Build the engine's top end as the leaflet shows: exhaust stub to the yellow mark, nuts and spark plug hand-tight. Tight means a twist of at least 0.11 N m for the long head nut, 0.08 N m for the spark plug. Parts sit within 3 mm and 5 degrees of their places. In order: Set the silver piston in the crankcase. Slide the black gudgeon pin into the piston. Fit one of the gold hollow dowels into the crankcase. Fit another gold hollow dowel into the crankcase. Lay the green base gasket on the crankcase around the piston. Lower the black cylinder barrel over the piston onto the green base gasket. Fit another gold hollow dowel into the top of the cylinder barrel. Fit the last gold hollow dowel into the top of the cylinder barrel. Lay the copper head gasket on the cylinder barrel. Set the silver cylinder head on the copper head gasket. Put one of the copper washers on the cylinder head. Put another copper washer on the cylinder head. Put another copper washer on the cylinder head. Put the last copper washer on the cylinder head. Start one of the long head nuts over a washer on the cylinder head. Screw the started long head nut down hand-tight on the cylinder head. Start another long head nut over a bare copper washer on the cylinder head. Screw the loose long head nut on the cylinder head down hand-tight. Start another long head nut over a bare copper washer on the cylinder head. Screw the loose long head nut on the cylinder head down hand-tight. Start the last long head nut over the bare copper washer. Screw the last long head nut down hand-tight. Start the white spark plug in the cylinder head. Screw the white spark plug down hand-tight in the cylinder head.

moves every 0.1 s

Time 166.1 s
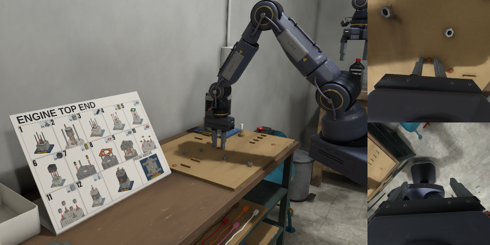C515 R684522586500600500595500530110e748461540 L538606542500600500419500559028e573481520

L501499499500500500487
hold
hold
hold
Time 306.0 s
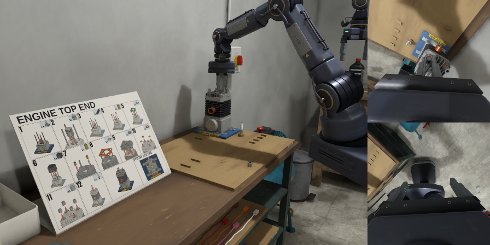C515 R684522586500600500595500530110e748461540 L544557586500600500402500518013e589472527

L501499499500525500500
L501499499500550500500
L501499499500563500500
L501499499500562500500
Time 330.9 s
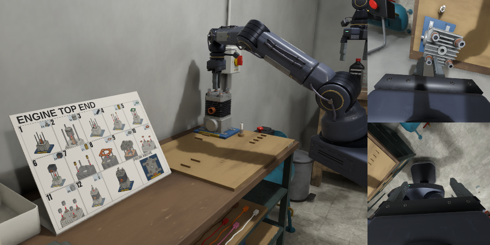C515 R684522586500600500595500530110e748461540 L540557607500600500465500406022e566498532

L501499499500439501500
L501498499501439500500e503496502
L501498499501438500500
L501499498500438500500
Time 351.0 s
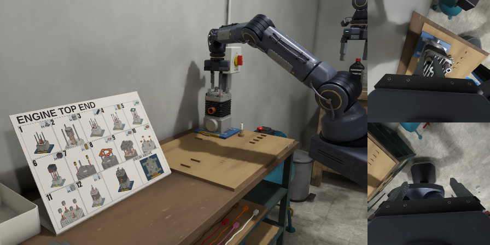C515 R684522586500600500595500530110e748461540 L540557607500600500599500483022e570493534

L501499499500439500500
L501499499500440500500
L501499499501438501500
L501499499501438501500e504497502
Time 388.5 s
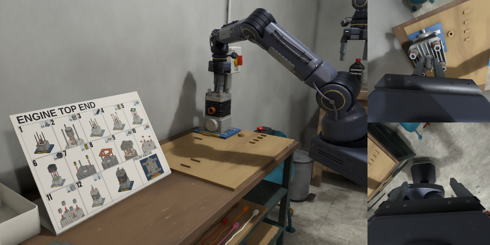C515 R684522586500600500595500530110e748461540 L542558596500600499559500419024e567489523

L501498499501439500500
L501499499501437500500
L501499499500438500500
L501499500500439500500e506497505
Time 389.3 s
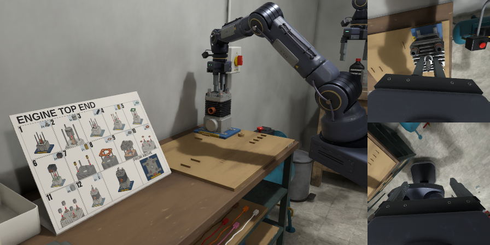C515 R684522586500600500595500530110e748461540 L542557597500600500568500573024e574484526

L501499499500438500500e505497504
L501499499500439500500
L501499499500439501500
L501499499500440501500
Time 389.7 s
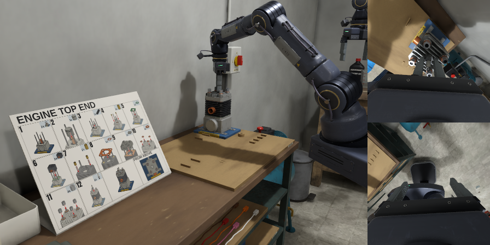C515 R684522586500600500595500530110e748461540 L542557597500600499488501599024e576483528

L502499499501439501500
L501499499501439500500
L501499499501438500500
L500499499500442500476
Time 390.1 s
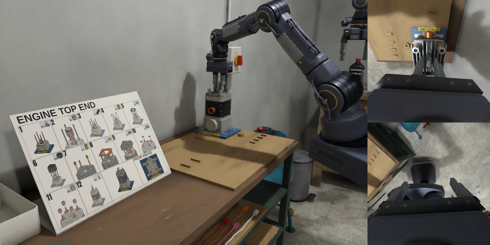C515 R684522586500600500595500530110e748461540 L542558596500600500417500556024e580481530

L501499499500463501500
L501499499500485500500e499501501
hold
L501500499500500500500
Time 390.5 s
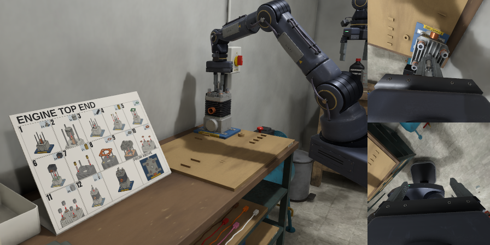C515 R684522586500600500595500530110e748461540 L542557597500600500406500535015e581480531

hold
hold
hold
L501500499500522500500
L501500499500545500500
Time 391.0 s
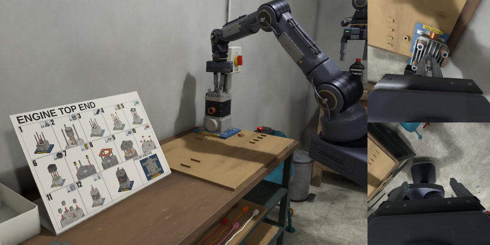C515 R684522586500600500595500530110e748461540 L542557597500600500411500545015e581480531

L501500499500556500500
L501499499500557500500
L501499499499556500500
L501499499499557500500
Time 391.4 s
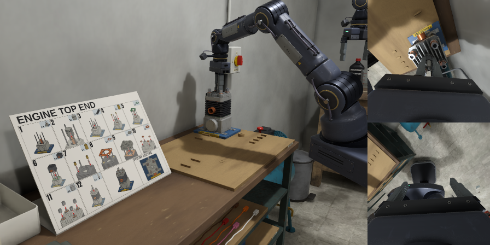C515 R684522586500600500595500530110e748461540 L542557596500600500470500595015e578481529

L500499499500556499500e489507495
L500499499500557499500
L500499500500557500500
L500499500500558500500
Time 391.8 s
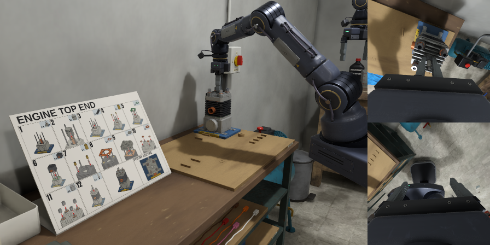C515 R684522586500600500595500530110e748461540 L542558596500600500548500588015e574483526

L501499500500556500500
L501499500500556500500
L501499500500556500500
L501499501500556500500e491508497
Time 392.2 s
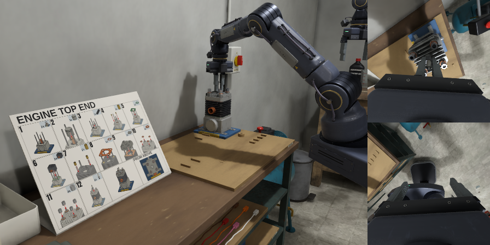C515 R684522586500600500595500530110e748461540 L542558596500600500596500527015e572485525

L501499501500557500500
L501499501500555500500
L502499501500544500500
L502499501500532500500
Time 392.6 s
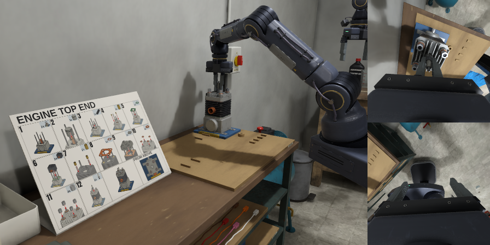C515 R684522586500600500595500530110e748461540 L542558596500600500589500455015e569487523

L502499501500526500500
L502499501500525500500
L502499501500524500500
L502499500500525500500
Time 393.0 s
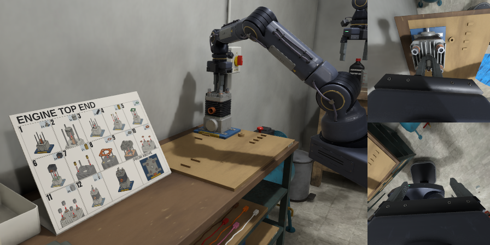C515 R684522586500600500595500530110e748461540 L542558596500600500568500426015e568488523

L502499500500525500500
L502499500500525500500
L502499500500525500500e494506500
L502499500500524500500
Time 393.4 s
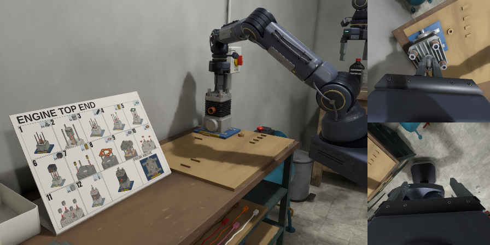C515 R684522586500600500595500530110e748461540 L542558596499600500539500408015e567489522

L502499500500519500500
L501499499500493500500
hold
hold
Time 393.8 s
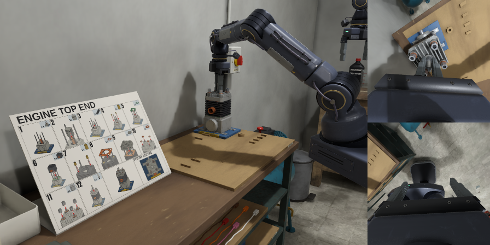C515 R684522586500600500595500530110e748461540 L542558596500600500537500407015e566490522

hold
hold
L500499499500506500500
L500499499500511500500
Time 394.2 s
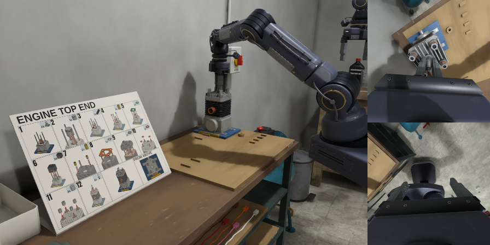C515 R684522586500600500595500530110e748461540 L542558596500600500533500406015e566490522

L500499499500510500500
hold
L501499499
hold
L501499499500501501513
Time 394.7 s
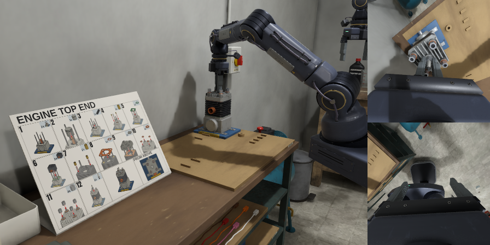C515 R684522586500600500595500530110e748461540 L542558596500600500528500404016e566490522

hold
hold
hold
hold
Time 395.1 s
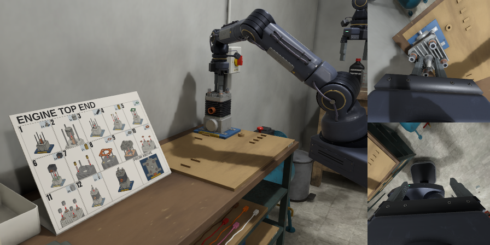C515 R684522586500600500595500530110e748461540 L542558596499600500527500404029e566490522

L501499499500501500500
hold
hold
L501488499
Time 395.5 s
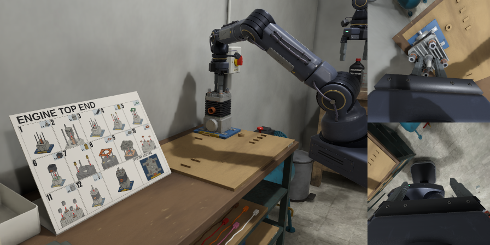C515 R684522586500600500595500530110e748461540 L542557596499600500527500404029e566490522

L501475499
L502464499
L502460499
L501458499
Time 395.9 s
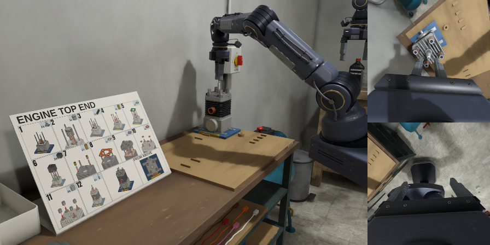C515 R684522586500600500595500530110e748461540 L542543596499600500527500404029e569487522

L501459499
L502466499
L502475499
L501486499
